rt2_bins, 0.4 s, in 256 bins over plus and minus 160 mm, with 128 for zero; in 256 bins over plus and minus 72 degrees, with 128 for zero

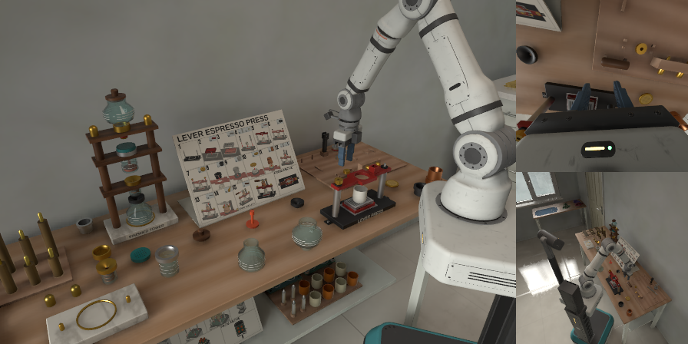R 410 -276 116, -1 0 -100, -42 -91 0, 43. Base. Camera 308 952 717, 29 -83 -47, -95 -32 -2

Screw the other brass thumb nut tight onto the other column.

0 128 87 104 128 127 188 156 128 128 128
